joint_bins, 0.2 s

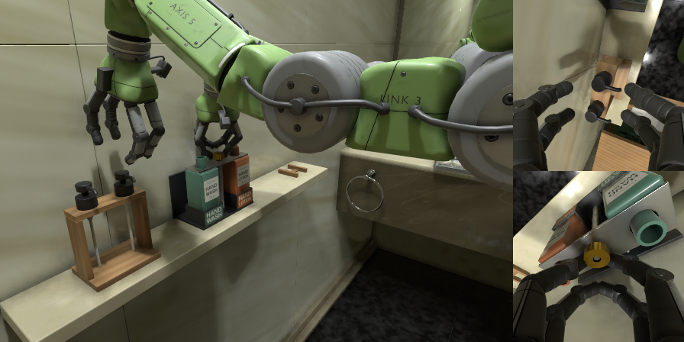R joints -26 17 50 45 26 -125 9, 620 -20 157, 30 -20 -93, 56 83 0, 16, tips 18 -17 145, 18 16 145, -18 5 143, -18 -5 142. L joints 4 -7 84 46 49 -133 54, 587 234 232, 31 2 -95, -94 -15 -31, 59, tips 18 37 146, 18 -38 147, -18 -37 147, -18 37 146. Torso joints 777. Base. Camera 67 532 386, 58 -74 -35, -79 -61 -1

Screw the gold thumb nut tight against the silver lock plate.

128 127 130 128 131 125 127 20 128 112 134 128 150 140 128 151 140 128 106 140 128 128 128 128 128 128 128 119 128 128 128 128 128 128 128 128 128 128 128 128 128 128 128 128
